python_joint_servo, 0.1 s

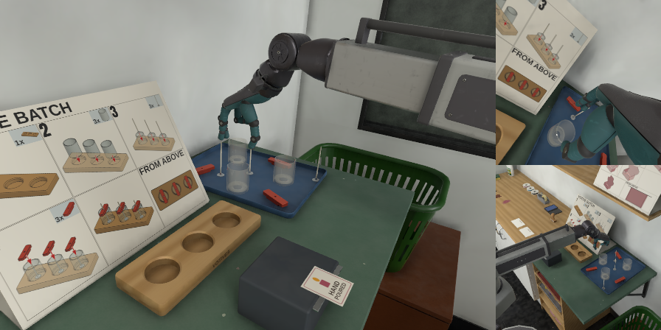R joints 30 94 139 2 -57 -3, 688 -349 150, 0 1 -100, 89 -47 0, 69, tips 15 6 122, 24 89 123, 6 89 123, -9 31 78, -18 32 71. Torso joints 709. Camera 544 349 426, 15 -89 -43, -98 -19 5
arm.servo_j([0.530, 1.639, 0.139, 0.041, -0.998, -0.053])
arm.gripper.move(0.069)
arm.move_thumb(0.015, 0.006, 0.122)
arm.move_index(0.024, 0.089, 0.123)
arm.move_middle(0.006, 0.089, 0.123)
arm.move_ring(-0.009, 0.031, 0.078)
arm.move_little(-0.018, 0.032, 0.071)
torso.move(0.709)

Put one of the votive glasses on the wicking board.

arm.servo_j([0.549, 1.626, 0.144, 0.041, -0.987, -0.066])
arm.move_middle(0.006, 0.090, 0.123)
arm.move_ring(-0.009, 0.032, 0.078)
